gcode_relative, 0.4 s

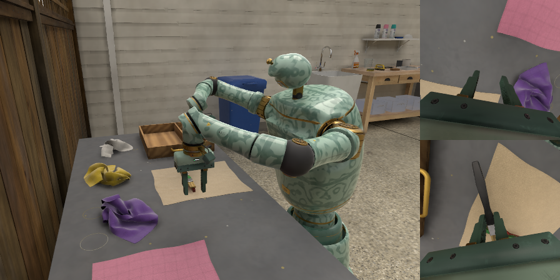R 483 -215 86, 0 1 -100, -59 81 1, 17. L 609 174 122, 1 0 -100, 100 -1 1, 44. Base. Camera 823 948 563, -30 -89 -33, -95 32 0

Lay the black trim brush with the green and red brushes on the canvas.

T1 G91 G1 X20.7 Y28.6 Z0.5 A-0.2 B-0.2 C14.0 S10.4
